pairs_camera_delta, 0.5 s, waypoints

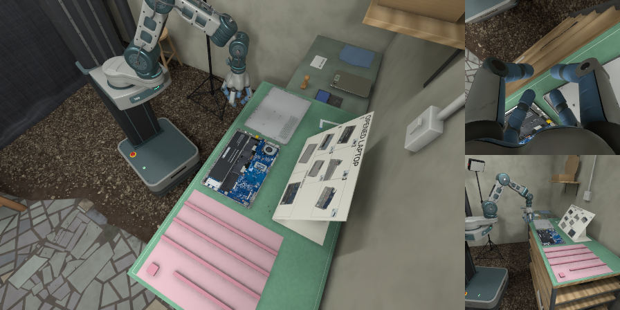R 19 -260 989, -2 52 85, 94 31 -17, 42, tips 0 -31 157, 30 0 157, 0 30 157, -30 0 157. Base. Camera 797, 2 -52 -85

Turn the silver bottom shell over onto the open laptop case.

position x=+73 y=-20 z=+35 rotation rx=+0.8 ry=-10.7 rz=-18.4 grip=+2 thumb thumb_x=+0 thumb_y=-1 thumb_z=+0 index index_x=+2 index_y=+0 index_z=+1 middle middle_x=+0 middle_y=+2 middle_z=+1 ring ring_x=-2 ring_y=+0 ring_z=+1 | base forward=+0 left=+0 turn_left=+0.0
